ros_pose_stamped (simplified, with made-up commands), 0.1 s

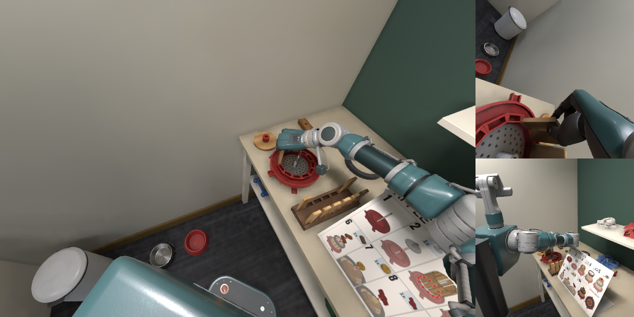R 622 43 134, 45 17 -88, -26 96 6, 0, tips 15 36 124, 16 56 126, 7 45 63, -10 43 56, -22 41 51. Base. Camera 123 26 692, 55 23 -80, 39 -92 0
pose: {position: {x: 0.6222, y: 0.0427, z: 0.1336}, orientation: {x: -0.120, y: 0.961, z: 0.061, w: 0.240}}
gripper: {position: 0.0000}
thumb: {thumb_x: 0.0147, thumb_y: 0.0357, thumb_z: 0.1241}
index: {index_x: 0.0160, index_y: 0.0555, index_z: 0.1258}
middle: {middle_x: 0.0068, middle_y: 0.0453, middle_z: 0.0629}
ring: {ring_x: -0.0104, ring_y: 0.0430, ring_z: 0.0558}
little: {little_x: -0.0218, little_y: 0.0414, little_z: 0.0511}
base: {forward: 0.0000, left: 0.0000, turn_left: 0.000}

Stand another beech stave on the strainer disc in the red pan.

pose: {position: {x: 0.6230, y: 0.0427, z: 0.1340}, orientation: {x: -0.120, y: 0.961, z: 0.061, w: 0.240}}
gripper: {position: 0.0010}
thumb: {thumb_x: 0.0147, thumb_y: 0.0344, thumb_z: 0.1242}
index: {index_x: 0.0160, index_y: 0.0567, index_z: 0.1259}
middle: {middle_x: 0.0067, middle_y: 0.0447, middle_z: 0.0630}
ring: {ring_x: -0.0101, ring_y: 0.0425, ring_z: 0.0559}
little: {little_x: -0.0212, little_y: 0.0409, little_z: 0.0516}
